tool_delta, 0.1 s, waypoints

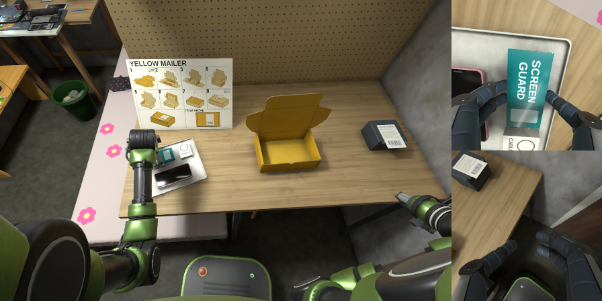R 537 637 181, 41 87 28, 57 0 -82, 30, tips 0 -24 145, 12 22 146, -12 23 146. L -283 802 450, 0 100 0, -36 0 93, 54, tips 0 36 145, 12 -36 146, -12 -36 146. Base. Camera 829, 0 86 52, 100 0 0

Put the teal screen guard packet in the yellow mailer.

R500500500500500500499i500500500m500500500 L496498465500500501486t500488498i500511498m500511498 B500500500
